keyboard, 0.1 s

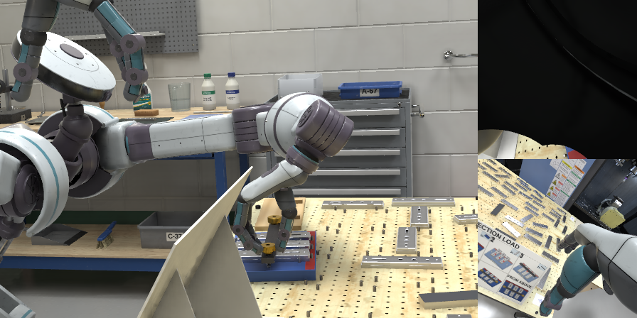R -192 79 902, 0 100 0, 98 0 -22, 119, tips 21 -14 152, 30 130 154, 6 130 155. L 29 448 1440, -1 100 -1, 100 0 -4, 23, tips 19 -33 153, 34 -78 154, 9 -76 154. Camera 521, -1 19 98, 100 6 0

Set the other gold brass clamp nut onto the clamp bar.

L> q5 thumb 1 1 0 index 0 -1 0
